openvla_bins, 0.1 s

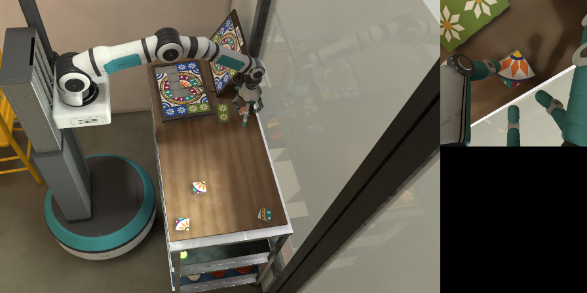R 127 -186 1911, -8 56 83, 99 -8 14, 64, tips 0 -40 147, 112 -36 130, 24 32 147, -24 32 146, -112 -36 130. Base. Camera 1539, 9 -55 -83

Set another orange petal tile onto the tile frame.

128 128 129 128 128 128 102 128 128 128 128 128 128 128 128 128 128 128 128 128 128 128 128 128 128
